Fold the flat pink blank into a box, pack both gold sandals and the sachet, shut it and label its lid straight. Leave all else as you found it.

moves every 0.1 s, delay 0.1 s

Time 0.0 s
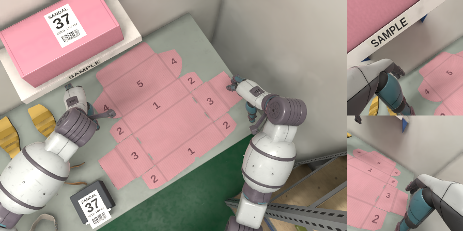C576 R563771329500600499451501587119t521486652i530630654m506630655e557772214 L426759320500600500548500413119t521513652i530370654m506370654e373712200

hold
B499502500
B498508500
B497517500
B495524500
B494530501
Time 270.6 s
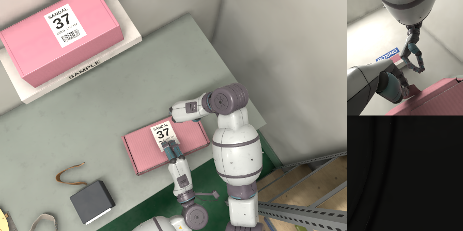C576 R511769315495599510400496495000t521549653i530564654m506563654e556755214 L498779290465551578521586453000t522447651i531433653m506431653e428760169

hold
hold
hold
hold
hold
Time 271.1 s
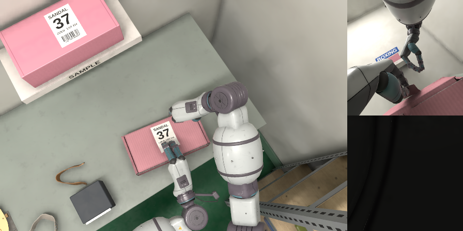C576 R511769315495599509400496493000t521549653i530564654m506563654e558754214 L498780289465552578521585452000t522447651i531433653m506431653e428760169

R499499500 L499499501
hold
hold
hold
R481510494500506500500
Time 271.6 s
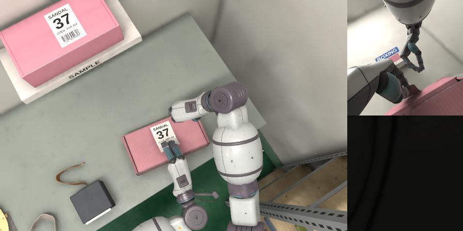C576 R510769315495599509400496493000t521549653i530564654m506563654e557754214 L498779290465552578521585452000t522447651i531433653m506431653e427760169

R462519488500511501500 L501500500500499500500
R455524485499511501500 L501500500
R462520488500509501500e479522481 L500499501500498500500
R473520491500506501500 L501500502
R483521494500503501500 Lt505474488i498521489
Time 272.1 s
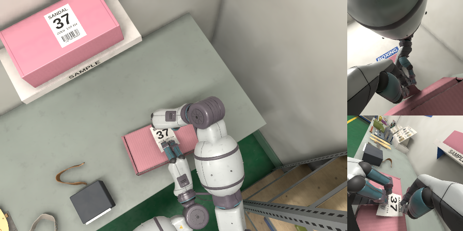C576 R493778309496599510401495509000t521549653i530564654m506563654e550763207 L498779290464553577522585452000t522447651i531433653m506431653e429760169

R493516498 L501499501500499500500
R498512499 Le501497503
R500510499 Lt503477489i495518491
R500511500t502508497i500494498m500499499 Lt502483493i495514494m501507497
R500511500t503522492i499485494m501494497 L501501500t503479491i497517492m501507496
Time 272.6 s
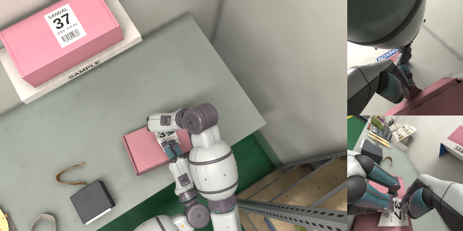C576 R490785308496599510401495510000t521550653i530564654m506563654e547766203 L498779290463553577523585453000t523447651i530433653m505432652e430759170

Rt505533484i498477489m501490495 Lt504476489i500520490m501508496
Rt506534483i498477488 Lt503474487i498522489m501508495
Rm500491495 Lt502472487i497523489m501509495
Rt506532484 Lt501479491i496518492m500507497
R502506499 Lt500493498i499506498m500502500
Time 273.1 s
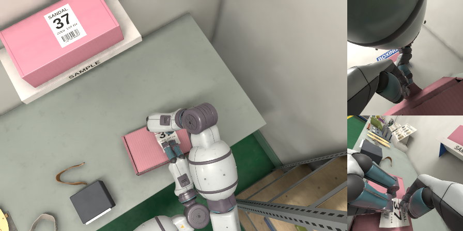C576 R490785308495599510401494511000t520553651i531562654m505560652e547766203 L498780290463553576523585453000t524447651i531433653m507433652e430759170

R502504499500500499500 Lt501500500i502500500m500499500
R502504498 Lt500501500i500499500
R503504496 L499499502m500499500
R503504495t506528486i498480490m502494497 Lt500501500i500499500m500499500
R503505495t504522490i499485493m502496498 Lt500503500i501497500m500497500
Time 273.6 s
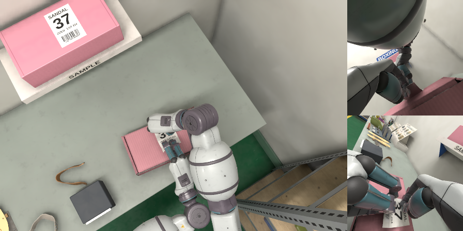C576 R490785308495599510401494511000t520553651i531562654m505560652e548766202 L498779290463553576523585452000t525449652i533432654m506431652e430759170

Rt503515493i500489495m501498499 L499500500t499508500i500494499m500493500
R502507498t502507496i499494498m499500500 Lt497511500i498494500m500493501
R501507499t500499499i497501500m499502501 L499499501t496511501m500496502
Rt501502499i498500500m500501501 Lt496509501i498498501
Rt503517493i498490495m501496498 Lt496506501
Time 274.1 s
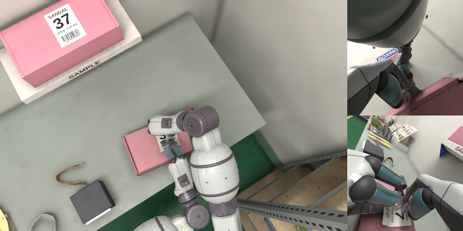C576 R491785306495599510401494511000t519551651i532561653m505562653e548767201 L498779290463553577523585453016t523461652i531425654m506424654e429759170

Rt506531486i498482491m501491495 Lt497503501i499499501
Rt506532485i498480490
Ri499480490m502491495 Lt499499500
Lt500497500
Lt500497500
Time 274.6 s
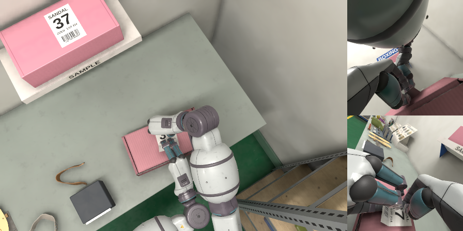C576 R491785306495599510401494511000t517554650i528561653m505562653e548767201 L498779290463553577523585453021t519465653i530424655m506424654e429759170

Ri500479489 Lt501497500
L501501501t501497500
hold
Rt508530486 Lt501498500
Ri498480490
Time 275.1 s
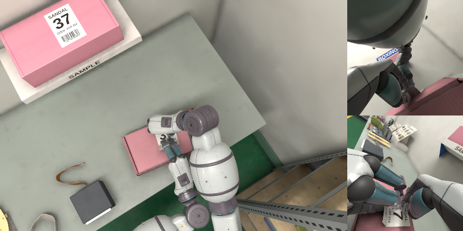C576 R490785307495599510401494511000t518555650i531560653m506562654e548767202 L498779290463553576523585453016t520461653i530424655m506424654e430759170

Rt507529485 Lt501499500
Rt506522489i498485493m500492496 L501500499
Rt505515492i500489495m500495497 L502500496
Rt504509496i502494498m500498499 L504499492500501500500t502498499
Rt504502499i504499500m500501500 L506498489500503500500
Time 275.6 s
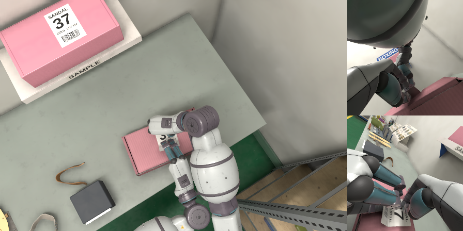C576 R491785306495599510401494511000t517554650i529561653m505562654e548767201 L498779289463553577523585453017t521462654i530424655m506424654e429760169

Rt502494501i501505502m500503501 L506498485500506500500
Ri501506502 L508495481500509500500t501494498
Rm500502501 L507495479500511500500
Rt503511496i500497499m500496498 L508494478500512499500t500493498
Rt505526489i499488494m501491495 L506496483500510499500t500493498e478507490
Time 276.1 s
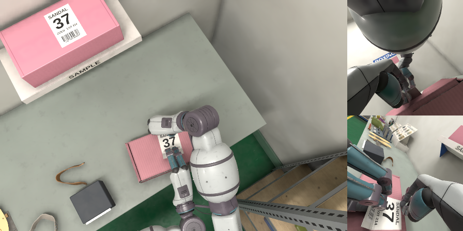C576 R491785306495599509401494511000t518549651i531560653m505565655e548767201 L501778281474552581515585450018t522463654i530424655m506424654e421763166

Rt507532485i498482490m502489494 L503498491e490505493
Rt507529487i496485492m502490495 Lt500495499
L501500500
Ri501484492m502488494
Rt509523489m502488494
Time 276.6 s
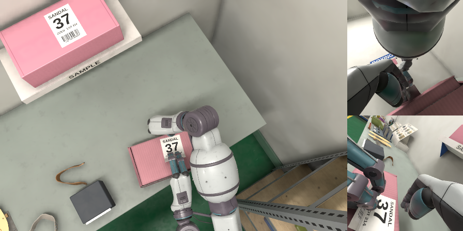C576 R491786307496599510401495511000t515559648i527558652m504565654e548767201 L503777278480553583513585449012t521456652i530424655m506424654e416765163

R502495500500502500500t508517492i503488495m502491496 Lt500501500
R506485502500504500500t507510495i504493497m502494497 Lt500502501
R511477503500506500500t504503498i501499500m501497499 Lt500503501
R514476502499507501500t501495501i498507503m500499500e504497501
R523482497499507501500t500488503i499510504m500501501e508500494 Lt500502501
